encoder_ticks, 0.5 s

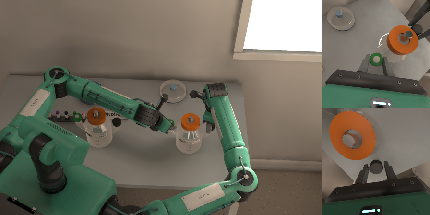R joints 82 38 -75 80 -99 98 -55, 693 -260 136, 0 0 -100, 100 10 0, 45. L joints 88 11 -93 99 51 -74 -107, 623 -107 133, 57 -22 -79, -36 -93 0, 35. Torso joints 558. Base. Camera -417 -600 1641, 56 29 -77, 47 -88 1
2980,2480,1190,2956,926,3163,1419,45,3044,2175,989,3175,2624,1210,834,35,558,0,0,2048

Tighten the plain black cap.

2988,2480,1178,2955,933,3159,1111,45,3044,2175,989,3175,2623,1210,833,33,558,0,0,2048
